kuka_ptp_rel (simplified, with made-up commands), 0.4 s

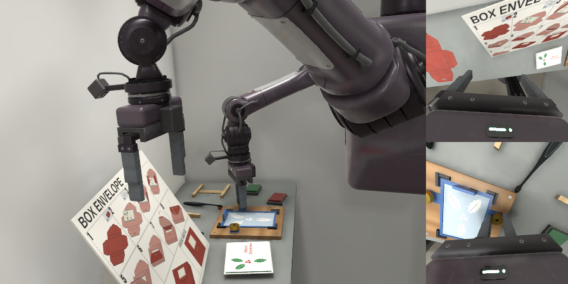R joints 85 53 -105 86 -71 -2 85, 502 -319 35, 0 0 -100, 61 -79 0, 24. L joints 155 55 -134 124 -84 34 147, 384 268 311, -1 0 -100, 0 -100 0, 110. Torso joints 787. Base. Camera 24 788 511, 44 -87 -23, -90 -43 -8

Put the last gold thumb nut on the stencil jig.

R: PTP_REL {A1 -4.60, A2 0.59, A3 6.24, A4 -0.72, A5 -2.11, A6 -2.60, A7 41.58}
R: GRIP(0.0)
L: PTP_REL {A1 -0.26, A2 0.14, A3 -0.13, A4 0.24, A5 0.31, A6 -0.40, A7 0.25}
SET_torso({t1 2.8})
